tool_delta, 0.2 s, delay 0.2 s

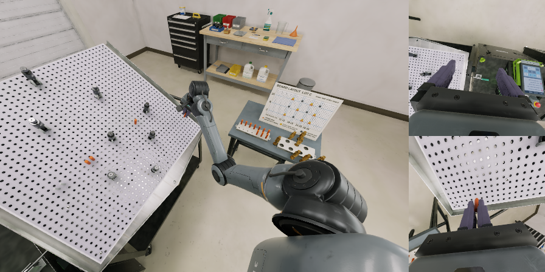R -100 518 560, -37 89 27, -76 -46 45, 10. L -325 273 -187, 0 100 0, -51 0 -86, 94. Base. Head -60 52. Camera 1611, 0 79 61, 100 0 0

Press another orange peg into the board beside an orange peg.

R597570479494505499490 L500500500500500500500 B500500500 E501500
